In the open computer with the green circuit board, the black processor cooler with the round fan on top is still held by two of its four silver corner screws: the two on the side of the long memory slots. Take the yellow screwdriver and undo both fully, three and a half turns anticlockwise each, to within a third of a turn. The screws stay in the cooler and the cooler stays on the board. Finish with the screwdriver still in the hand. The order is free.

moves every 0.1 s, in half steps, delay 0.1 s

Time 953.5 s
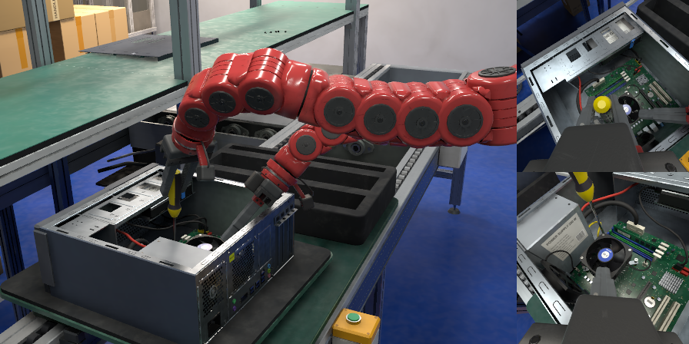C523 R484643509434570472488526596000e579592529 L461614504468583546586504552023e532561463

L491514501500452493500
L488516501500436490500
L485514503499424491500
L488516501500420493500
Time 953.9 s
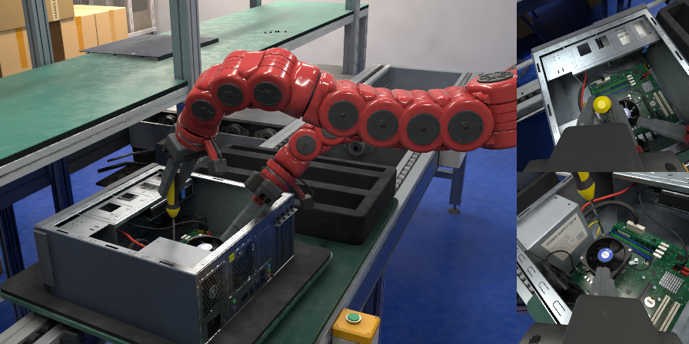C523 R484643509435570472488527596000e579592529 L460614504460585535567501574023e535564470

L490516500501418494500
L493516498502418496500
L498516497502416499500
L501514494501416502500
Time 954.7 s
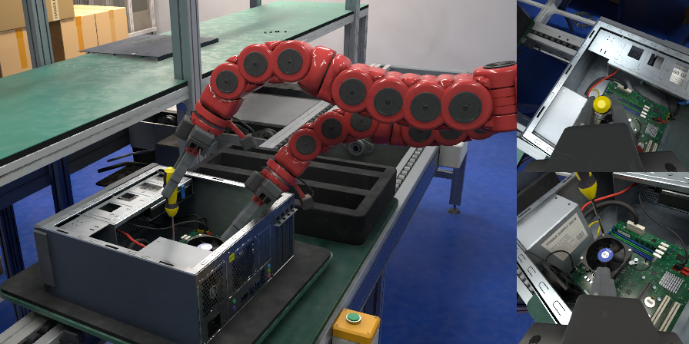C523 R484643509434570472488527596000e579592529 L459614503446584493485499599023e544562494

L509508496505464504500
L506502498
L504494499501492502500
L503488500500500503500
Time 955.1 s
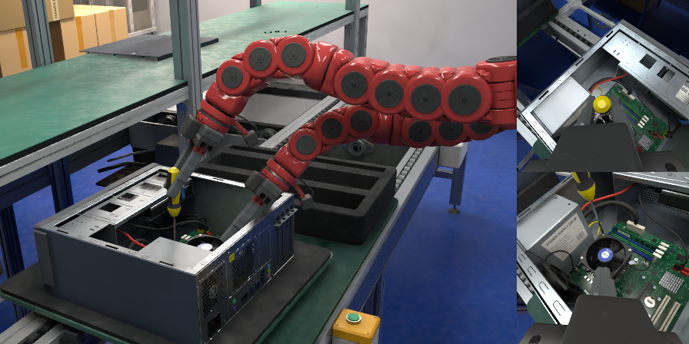C523 R484643509435570472488527596000e579592529 L460614502445583486470497595023e545561498

L500482503500518503500
L498476504497538502500
L495472511497566502500
L499472516496586501500
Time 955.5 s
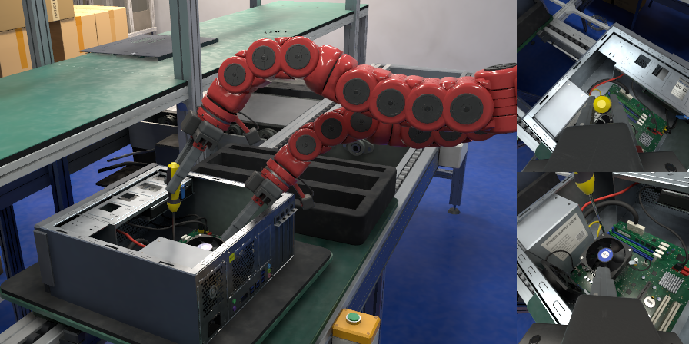C523 R484643509435570472488527596000e579592529 L460611503443582494486498599023e545565493

L505468521497598502500
L513466525497600502500
L517472520497584502500
L517480513497564500500
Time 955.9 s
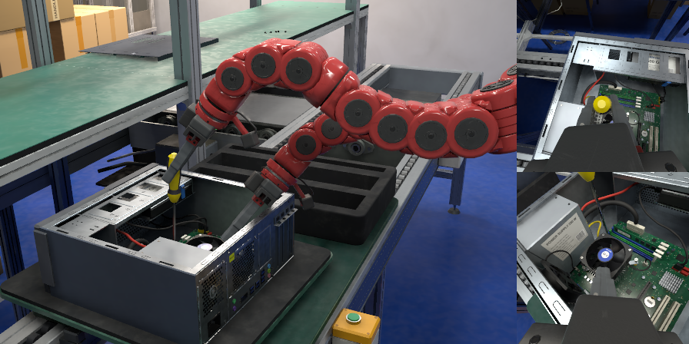C523 R484643509435570472488527596000e579592529 L461607506446582521537501593023e542568478

L520486503498538497500
L524492495495518494500
L524496492492506489500
L521502492489502481500
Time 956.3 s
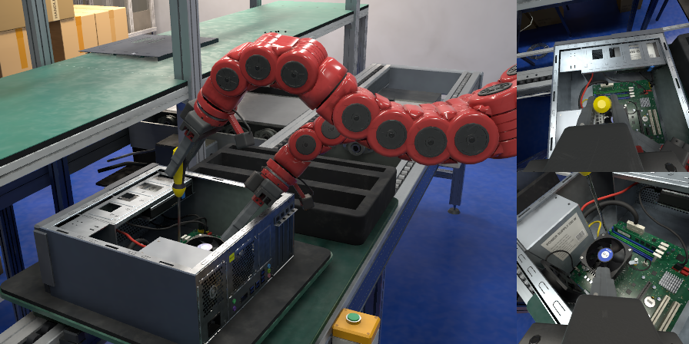C523 R484643509435570472488527596000e579592529 L464605507451582528552502586024e541568474

L515502494
hold
L500498503
L491502504
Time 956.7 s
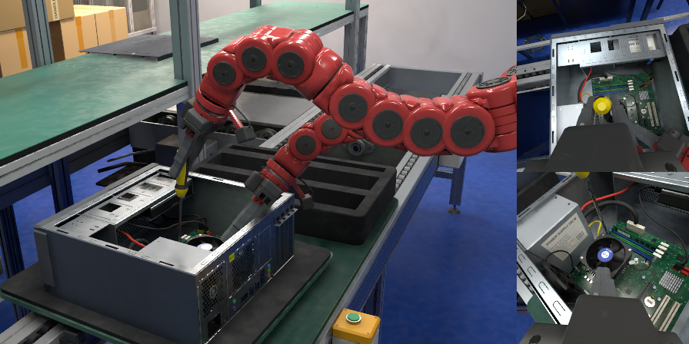C523 R484643509435570472488527596000e579592529 L465605506456586525552502585023e540564476

L482508499498498494500
L480514493498496497500
L483518487
L489526485498496501500
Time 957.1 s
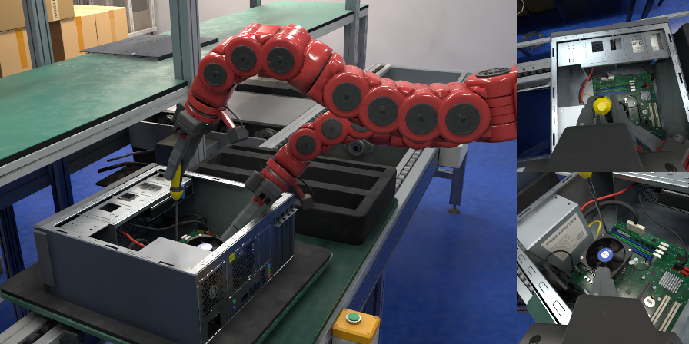C523 R484643509435570472488527596000e579592529 L462607505458588524551501586023e537560477

L493524488
L497522490
hold
L503506498
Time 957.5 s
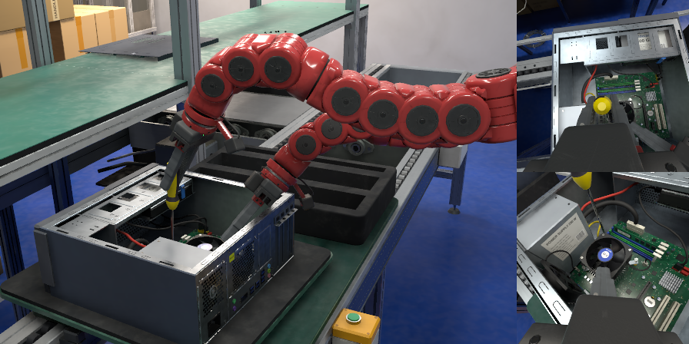C523 R484643509435570472488527596000e579592529 L461611503457587523550502586023e537562476

hold
hold
hold
hold
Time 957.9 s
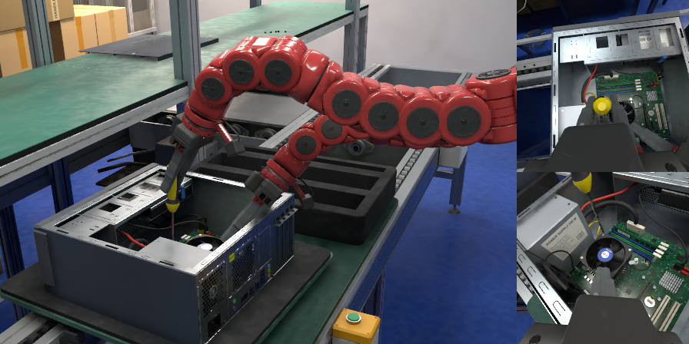C523 R484643509435570472488527596000e579592529 L461612503457587523550502586023e537562476

hold
hold
L501500502501498502500
hold
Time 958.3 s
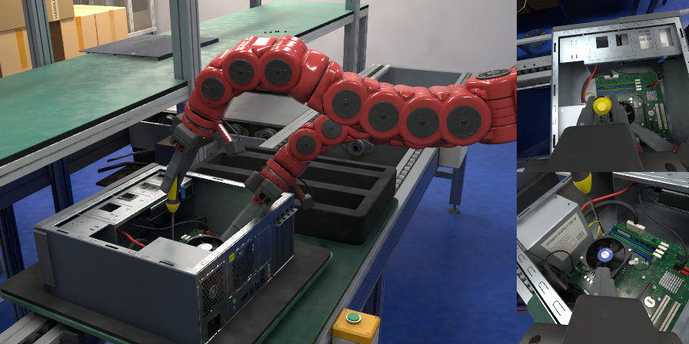C523 R484643509435570472488527596000e579592529 L461612503457587523550502587023e537562476

hold
L500498500500500500500
hold
hold
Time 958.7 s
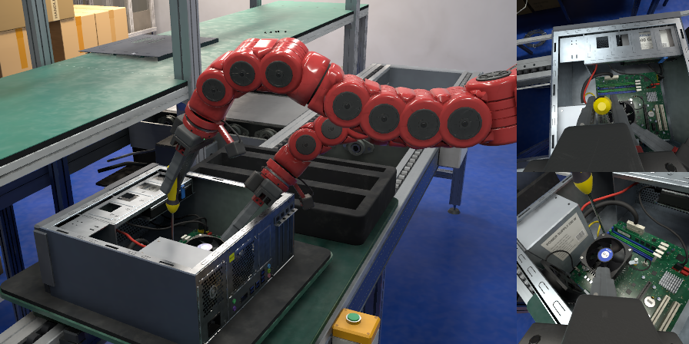C523 R484643509435570472488527596000e579592529 L460612503457587523550502587023e537563476

hold
L500502503498522497500
L499506506495542494500
L504504505495560496500
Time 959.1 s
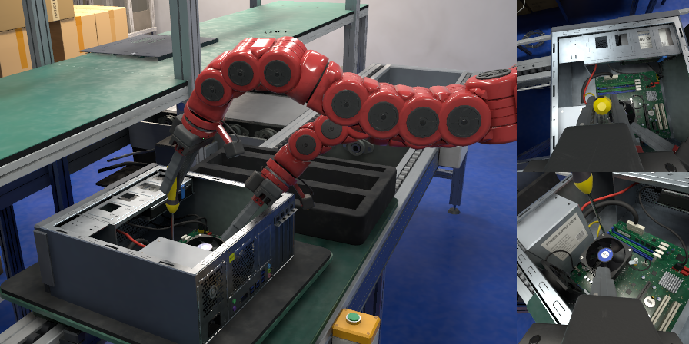C523 R484643509435570472488527596000e579592529 L460613504460588526557502582023e536560475

L510498503498562501500
L510496500500548503500
hold
L503494500
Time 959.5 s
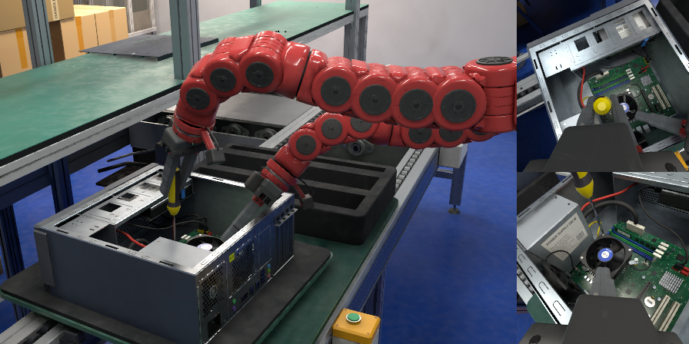C523 R484643509435570472488527596000e579592529 L461613504469588535578503563023e531554470

L506500501
L504502502
L504506502
L503510500
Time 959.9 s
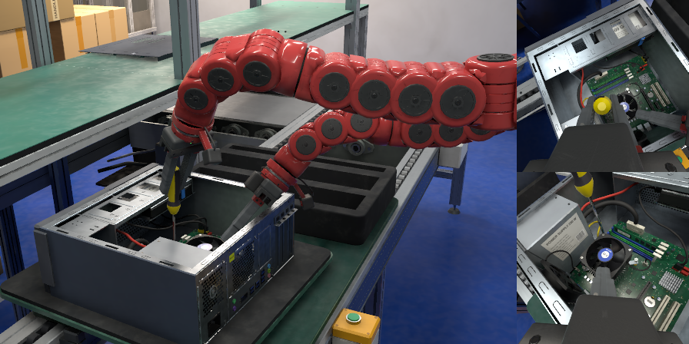C523 R484643509435570472488527596000e579592529 L461613504469588535578503562023e531554470

L503512500
L501512502
L501516502500498500500
L498516501500488500500
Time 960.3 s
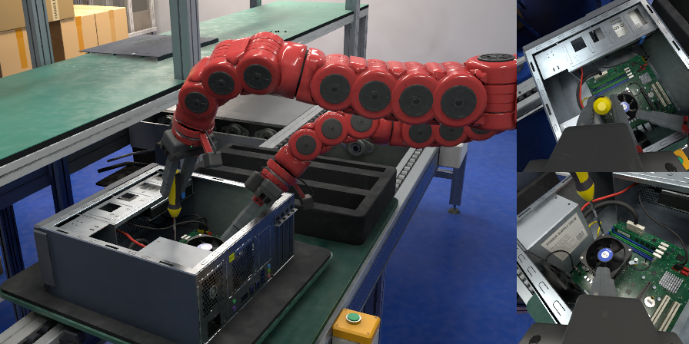C523 R484643509434570472488526596000e579592529 L461614504469588535578503562023e531554470

L496516501500472497500
L493516500499450496500
L488516501501432494500
L491516501501420494500
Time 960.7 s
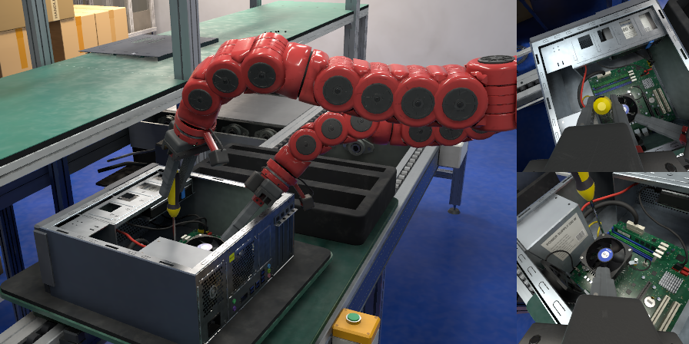C523 R484643509434570472488527596000e579592529 L460614504464589528564501577023e533556474

L493516500501414494500
L496516498502412496500
L500516497502412499500
L505516496504412502500
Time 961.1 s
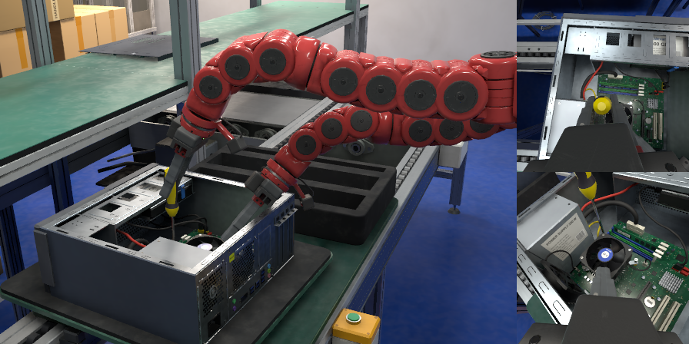C523 R484643509434570472488527596000e579592529 L459614504456589510522500598023e537555486

L509516496504414502500
L511516495505426504500
L508514494505442504500
L508510494504464502500
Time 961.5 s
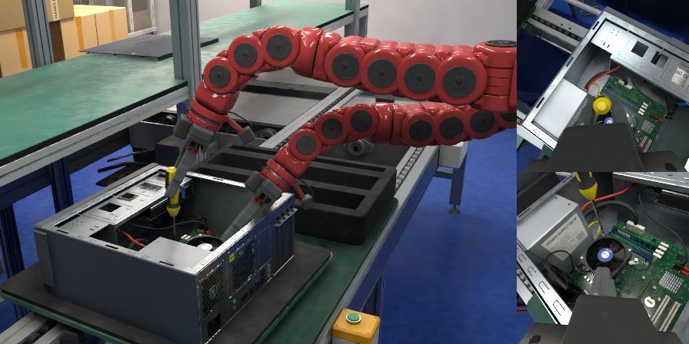C523 R484643509435570472488527596000e579592529 L460614503453588492480498598023e540552495

L506502495503480500500
L505494496
L503488498500500500500
L498486501499522498500
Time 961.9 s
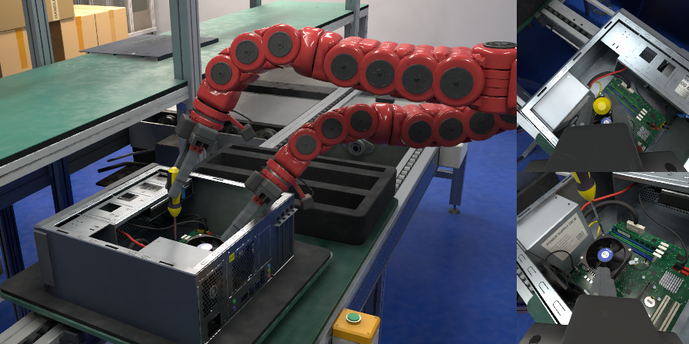C523 R484643509435570472488527596000e579592529 L460614503454588489472497596023e541552496

L494488505498548497500
L491494509495586494500
L490498507495614494500e464516407
L498498504496636498500e458520382
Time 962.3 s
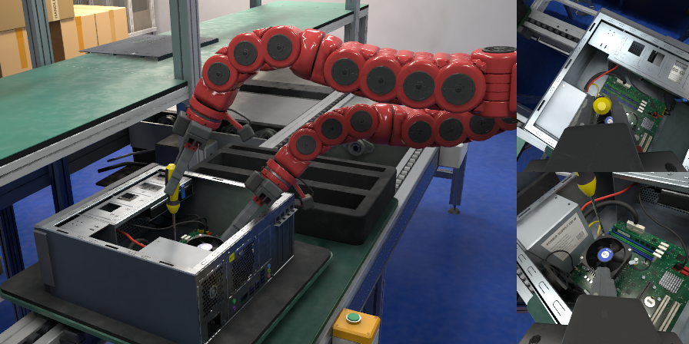C523 R484643509435570472488527596000e579592529 L459613504455589504508500600023e538554489

L508496504498642504500
L512492503501628509500
L518496501501602509500
L514496499502564506500
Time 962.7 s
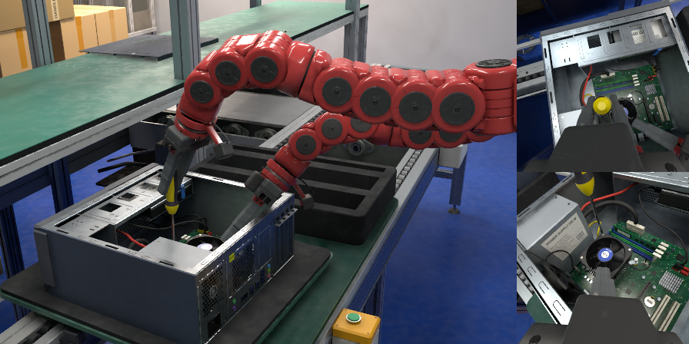C523 R484643509435570472488527596000e579592529 L460613504466589532571502570023e532556471

hold
hold
R501506502
hold
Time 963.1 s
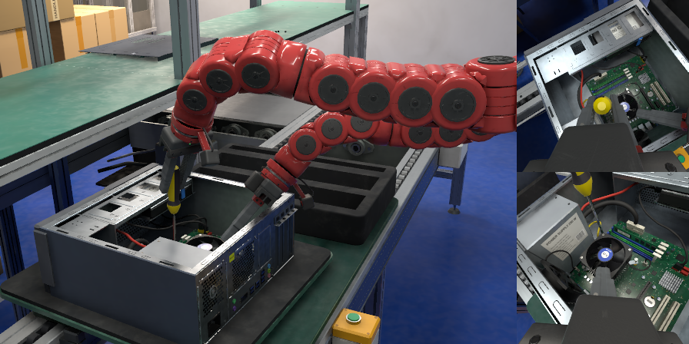C523 R484643509435570472488527596000e579592529 L461613504470588537580503559023e531554468

hold
L502500503501500502500
R503506500 L501502504
L501506504
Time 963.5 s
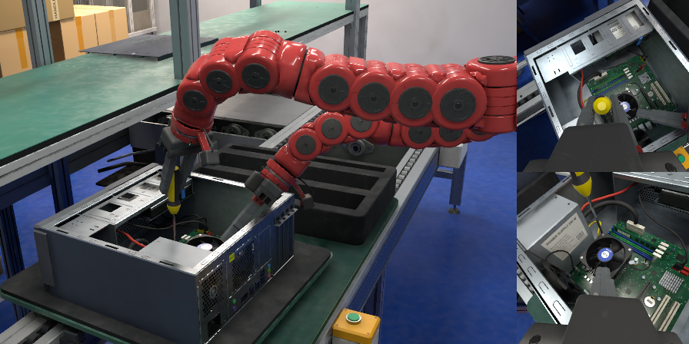C523 R484643509435570472488527596000e579592529 L461613504469588537580503559023e531555468

L501506502
L503506500
L503508500
L501512502
